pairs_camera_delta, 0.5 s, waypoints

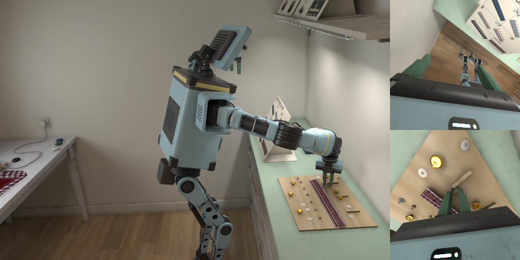R 630 251 1471, 9 92 38, 85 13 -51, 16. L 260 -383 2000, 10 92 38, 28 34 -90, 110. Base. Camera 1670, -10 -92 -37

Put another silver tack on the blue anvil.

R: position x=+0 y=+0 z=+0 rotation rx=+0.1 ry=+0.1 rz=-0.3 grip=-16 | base forward=+0 left=+0 turn_left=+0.0
